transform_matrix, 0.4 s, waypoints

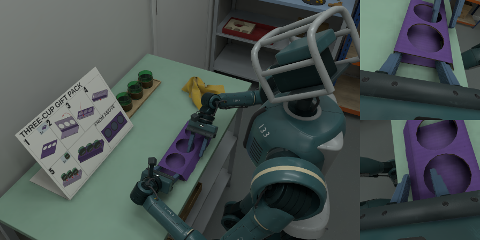R 334 -132 875, 15 66 -74, 97 -24 -1, 41. L 414 -23 867, -22 -86 -46, -97 25 0, 67. Base. Camera 206 772 1914, 15 -71 -69, -98 -21 0
right matrix: 0.179 0.972 0.154 0.334 0.718 -0.236 0.655 -0.132 0.673 -0.006 -0.740 0.875; gripper: 0.041
left matrix: -0.119 -0.967 -0.224 0.414 -0.447 0.254 -0.858 -0.023 0.887 -0.002 -0.462 0.867; gripper: 0.067
base: 0.000 0.000 0.000

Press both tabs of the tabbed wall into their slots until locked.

right matrix: 0.177 0.970 0.166 0.338 0.723 -0.243 0.646 -0.133 0.667 0.006 -0.745 0.870; gripper: 0.001
left matrix: -0.117 -0.969 -0.220 0.414 -0.488 0.249 -0.837 -0.021 0.865 0.010 -0.502 0.850; gripper: 0.068
